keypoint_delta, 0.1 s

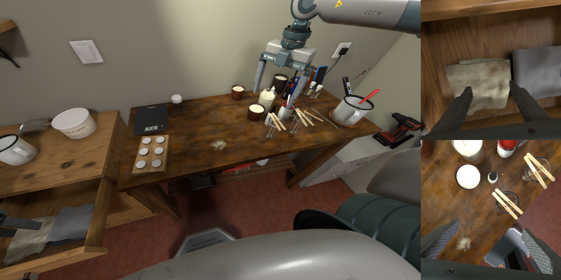R 232 301 462, 0 100 0, 70 0 -71, 128. L -679 602 73, 7 100 3, 97 -8 25, 76. Base. Head -14 50. Camera 677, 0 77 64, 100 0 0

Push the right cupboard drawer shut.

R500501500500499501500500501 L519449501487504494500497497 B500500500 E500500
